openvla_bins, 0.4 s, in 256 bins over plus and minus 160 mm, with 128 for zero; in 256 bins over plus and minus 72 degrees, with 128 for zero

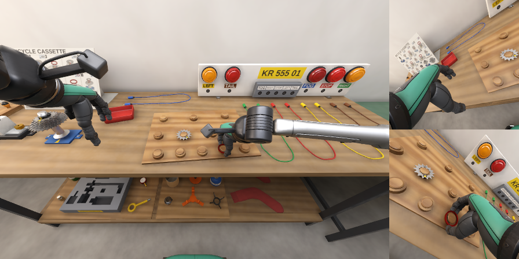R 108 65 473, 0 74 68, -8 -67 73, 38, tips 15 19 125, 24 72 125, 7 72 126, -10 40 61, -21 40 55. L -241 -6 333, -1 73 68, 25 66 -71, 78, tips 15 0 124, 23 -93 125, 6 -93 126, -10 -40 66, -22 -39 60. Base. Head 0 33. Camera 1274, 0 -74 -67

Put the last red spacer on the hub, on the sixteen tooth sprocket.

128 124 125 128 128 128 61 128 128 128 128 128 128 128 128 128 128 129 128 128 129 127 128 128 128 128 128 128 208 128 128 128 128 128 128 128 128 128 128 128 128 128 128 128 128 128 128 128 128
